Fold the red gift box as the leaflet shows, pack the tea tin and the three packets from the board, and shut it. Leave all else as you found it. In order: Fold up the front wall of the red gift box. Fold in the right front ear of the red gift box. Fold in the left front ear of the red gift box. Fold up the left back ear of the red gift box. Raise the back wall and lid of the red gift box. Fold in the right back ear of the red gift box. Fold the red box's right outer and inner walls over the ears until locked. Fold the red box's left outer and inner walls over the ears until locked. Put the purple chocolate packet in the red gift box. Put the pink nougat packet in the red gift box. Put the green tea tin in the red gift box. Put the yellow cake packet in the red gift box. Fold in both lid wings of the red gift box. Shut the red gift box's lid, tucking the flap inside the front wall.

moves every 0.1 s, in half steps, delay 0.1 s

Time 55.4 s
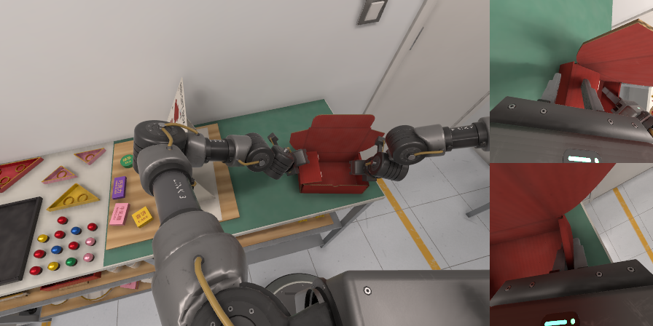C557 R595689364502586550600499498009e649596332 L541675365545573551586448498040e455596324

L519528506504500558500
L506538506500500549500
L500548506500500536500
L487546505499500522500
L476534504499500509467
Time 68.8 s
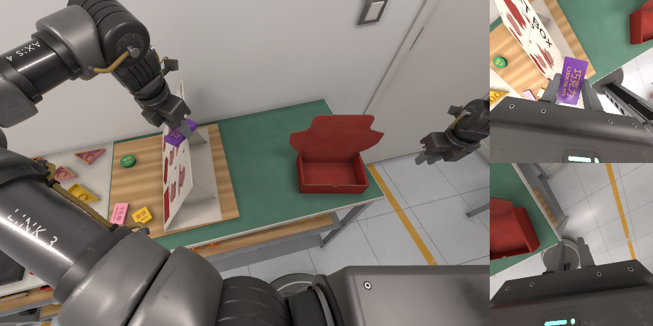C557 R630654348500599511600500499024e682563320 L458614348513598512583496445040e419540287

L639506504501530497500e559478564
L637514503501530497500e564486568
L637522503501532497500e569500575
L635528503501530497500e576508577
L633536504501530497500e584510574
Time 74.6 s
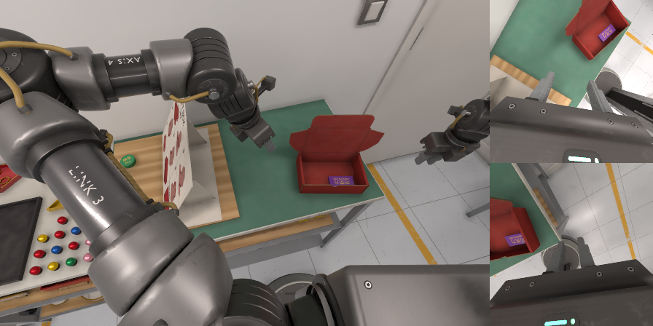C557 R630654348500599511600500499024e682563320 L504620346532591525558502419063e428543302

L365478501492474496500e436520408
L362486500490474497500e449520416
L361494498489476500500e457524426
L361506496489474500500e465530436
L362518494488474502500e473528448
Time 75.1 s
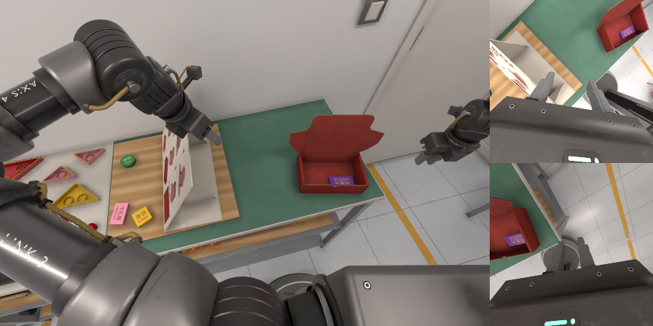C557 R630654348500599511600500499024e682563320 L469615345530592525575494434063e411549278

L362530487486474503500e478528457
L369540483487474505500e484528465
L375550476485474505500e486528471
L377560469486474507500e489528476
L381568463484474508500e490526478
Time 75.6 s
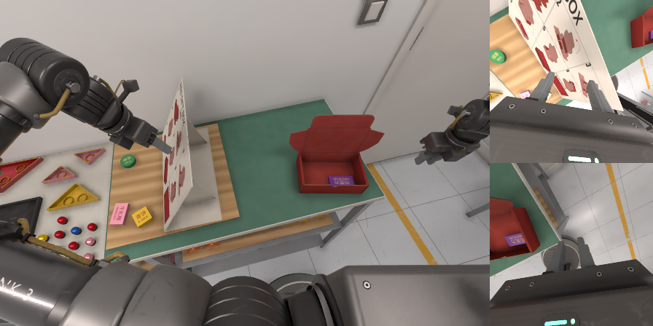C557 R630654348500599511600500499024e682563320 L435623341524595521588488454063e406557267

L389574461484474510500e495520485
L391580456482472510500e494524489
L396582452483472512500e495526491
L402586450484474514500e496522495
L407590448484474514500
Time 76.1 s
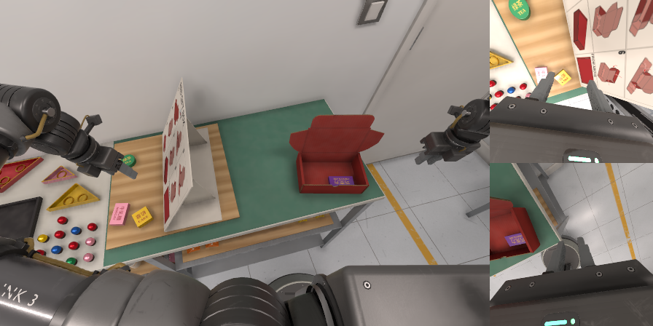C557 R630654348500599511600500499024e682563320 L406641331513598512597489478063e404564263

L416590449486474514500
L431584454488476513500
Re502500499 L450576467489482512500e503528514
L475564483494490508500
L492546494498496505500
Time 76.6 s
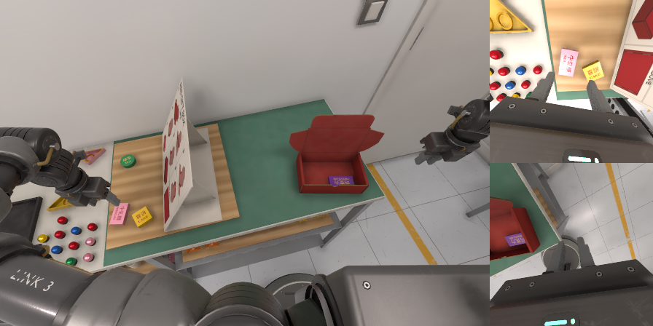C557 R630654348500599511600500499024e682563320 L387664319502600501600498499063e404570265

L497520499
hold
hold
hold
L500526506500500500497
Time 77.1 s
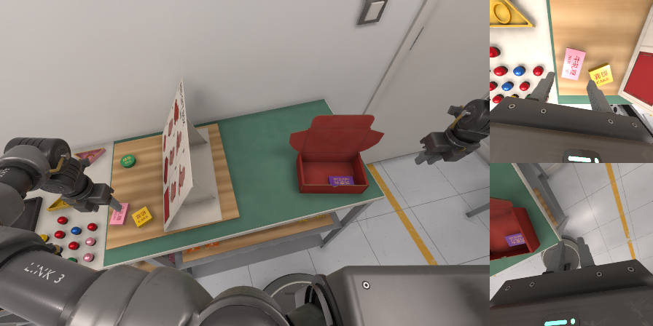C557 R630654348500599511600500499024e682563320 L386670318500600500600500501063e405572267

L498554513500500500496
L498570513e513536536
L499568509
L499558503500500500497
L500542500
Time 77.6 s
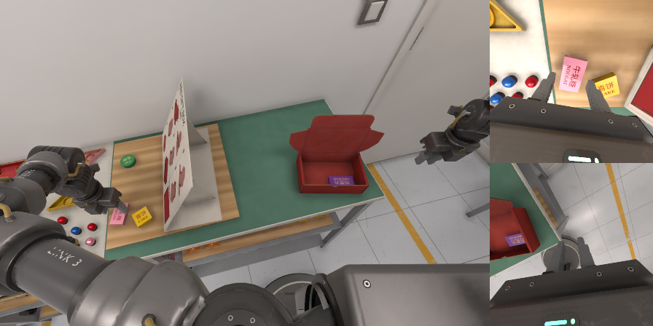C557 R630654348500599511600500499024e682563320 L385682320500600500600500501059e407578273

L500522500
L500508500
hold
L502500499500500500497
hold
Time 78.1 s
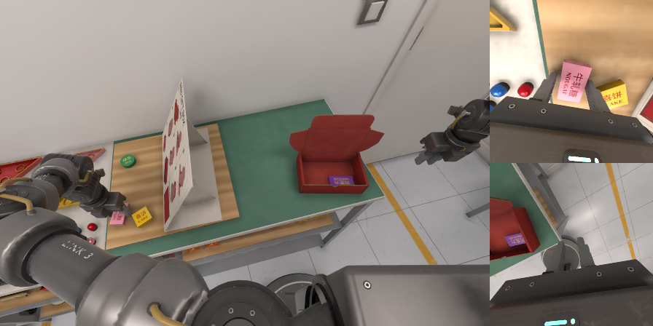C557 R630654348500599511600500499024e682563320 L385688320500600500600500501056e408581276

L499498498500500500497
hold
L500498500500500500497
hold
L500500500500500500497
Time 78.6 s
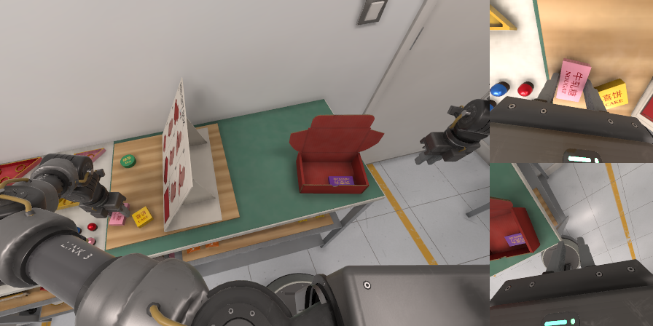C557 R630654348500599511600500499024e682563320 L385688320500600500600500501047e408581276

L500500500
L500500500500500500497
hold
L500496500
L500472500
L500444500
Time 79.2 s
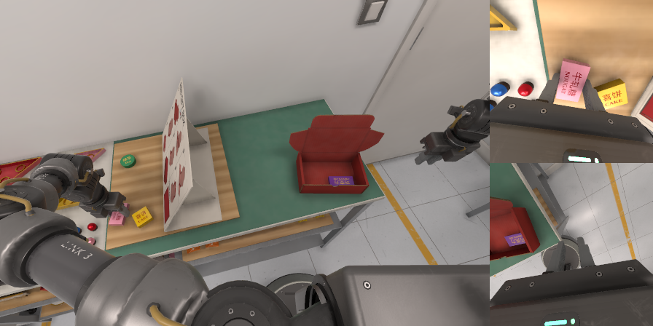C557 R630654348500599511600500499024e682563320 L385688320500600499600500501044e408581276

L502428499
L501430497
L500456500
L500484500
hold
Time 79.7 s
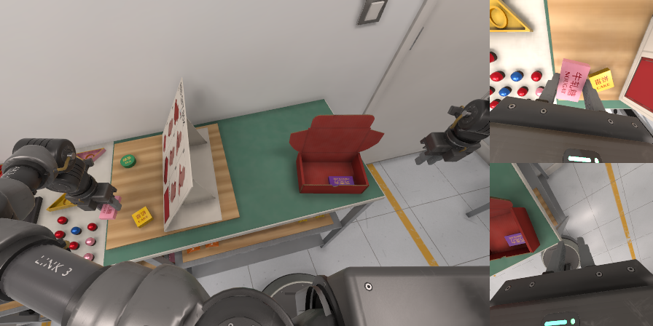C557 R630654348500599511600500499024e682563320 L385673320500600500600500501044e406575270

hold
hold
L513462506507506495500
L528424513514514493500
L551400524522520490500
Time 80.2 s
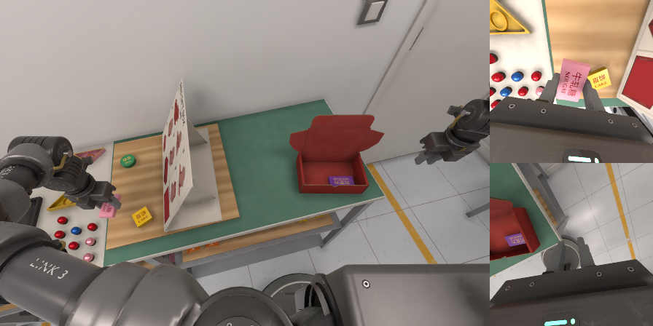C557 R630654348500599511600500499024e682563320 L387669321502600503600498498044e405574268

L572398530523526488500
L587398535525528487500
L592404538526528489500
L598406538526528491500
L603408534527528493500
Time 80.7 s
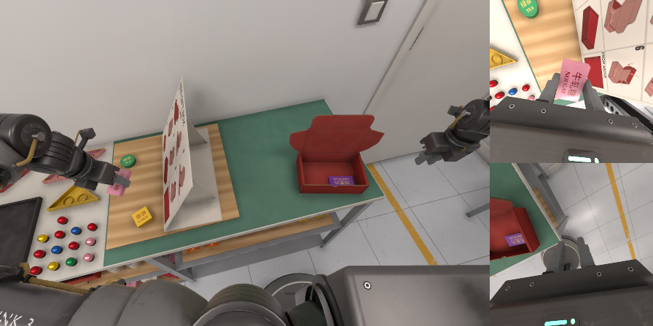C557 R630654348500599511600500499024e682563320 L406643329513596523596493474044e402570254

L606410530526528495500
L609416527524528496500
L613422526523528498500
L619428526519528500500
L626438526518526502500
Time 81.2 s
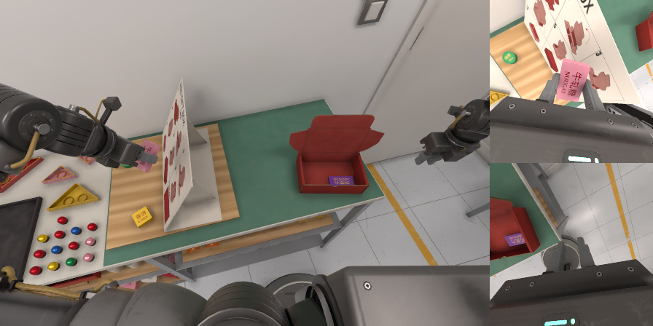C557 R630654348500599511600500499024e682563320 L434621336523589539587499450044e402568251

L631448524517526505500e509466550
L634462520515526505500e516458564
L636474520512526509500e525452584
L638496517508526510500e535454600
L638512517507526513500e549454614
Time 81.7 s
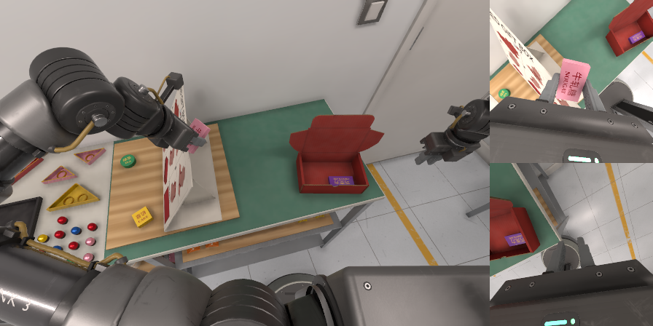C557 R630654348500599511600500499024e682563320 L468611342527586544573512433044e405559267

L636526518503526514500e564460628
L633538517501526515500e587464637
L628550514497524516500
L624558514496524518500
L621566512494526519500
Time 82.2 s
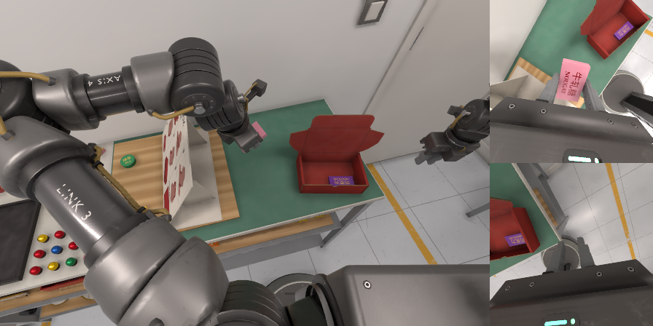C557 R630654348500599511600500499024e682563320 L502620346524589539554521418044e424549300

L617574512491528518500
L610580512488528519500e634524593
L608586511486528520500e645530580
L603588510484528521500
L598592508482528521500
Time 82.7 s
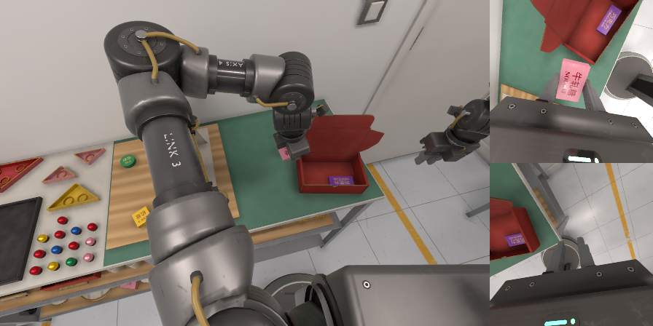C557 R630654348500599511600500499024e682563320 L531641350515596524528519406044e460554328

L594598507479528520500
L587604507479528518500
L572610504478526516500
L554614502481522513500
L529610503490514508500
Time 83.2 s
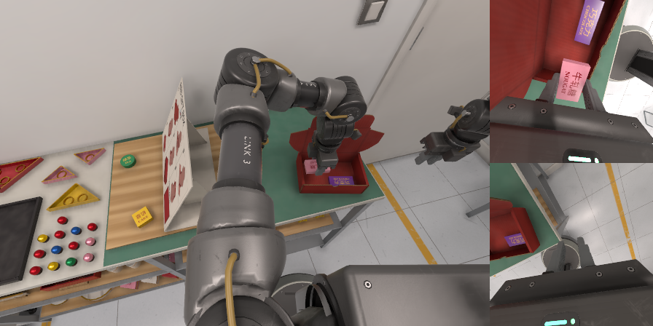C557 R630654348500599511600500499024e682563320 L554668351502600503502503400044e496570337

L507600502
L494580502
L494558502
L496530501
L499512498500500500507
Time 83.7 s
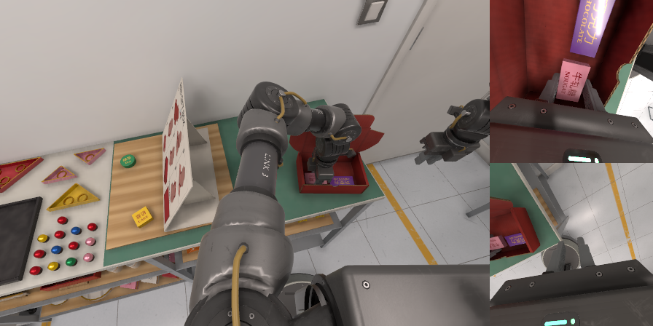C557 R630654348500599511600500499024e682563320 L556689352500600500498500400044e507587335

hold
L500500500
hold
hold
hold
L500460500
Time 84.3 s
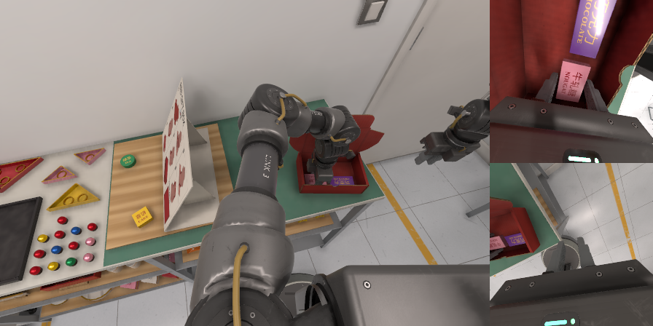C557 R630654348500599511600500499024e682563320 L556690352500600500498500400051e508588335

L498418501
L492384501499500498500
L480378498499496496523
L455380499501486496500e429410504
L432386499500470494500
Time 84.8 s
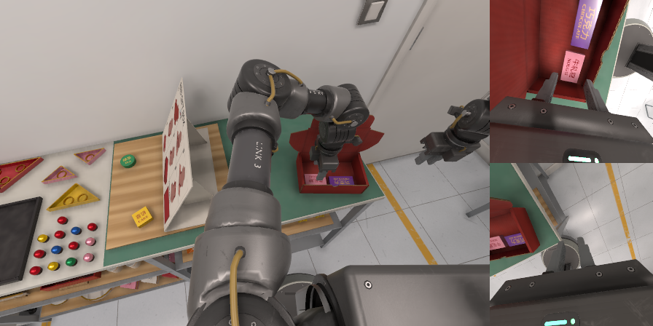C557 R630654348500599511600500499024e682563320 L555669352501600500498500400051e501573337

L413396501502438493500e394416487
L403402500502410495500e390424477
L396408501501398496500e395422467
L392414502500394494500e392430458
L391422503499396492500e395434448
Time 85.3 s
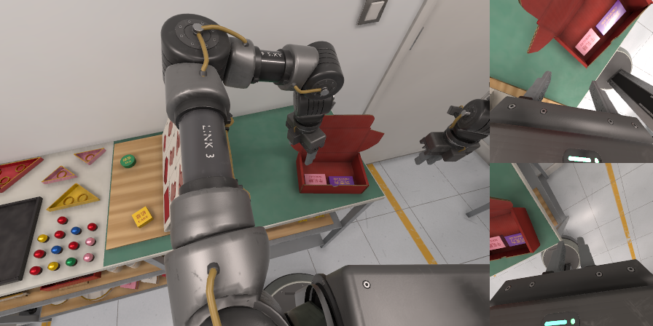C557 R630654348500599511600500499024e682563320 L533642352505600505554501416074e474552332

L386428502499396492500e397442441
L381434504499396492500e399456436
L379440505501396491500e407456429
L377446505501396491500e413466427
L375450506500396489500e415482426
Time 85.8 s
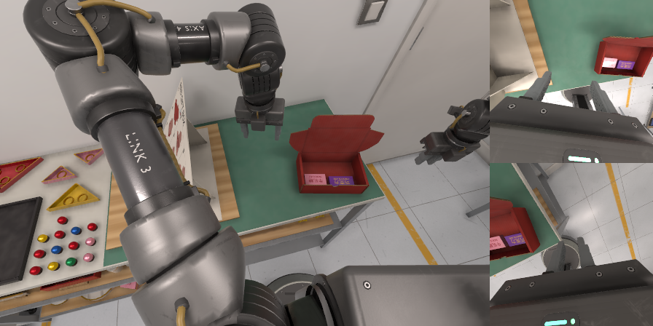C557 R630654348500599511600500499024e682563320 L503624353506599511600494494074e448538317

L371462507500396489500e425484425
L365472509502396489500e432492427
L365482509502396489500e436508433
L365492509504396488500e441522440
L368506511505398490500
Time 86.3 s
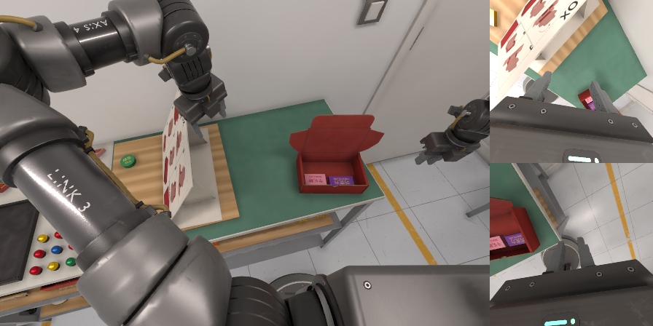C557 R630654348500599511600500499024e682563320 L469615355504598517562484576074e427536297

L369516512507398489500
L369530512508396487500
L371544514510398486500
L378556514512400487500
L380564515514398486500
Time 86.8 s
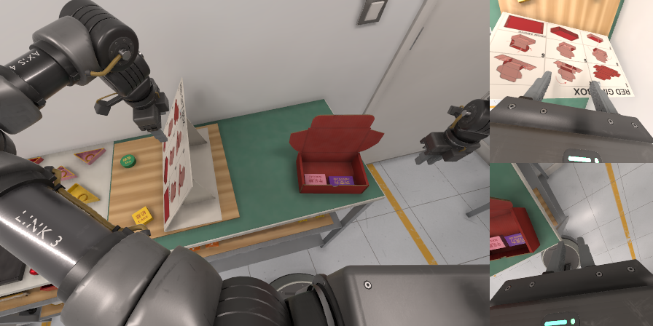C557 R630654348500599511600500499024e682563320 L435620357497597523475477594074e415546285

L386572515516398486500
L391580515520398484500
L397586515522400484500
L400590516523400481500e494548502
L407594520527404480500e499548509
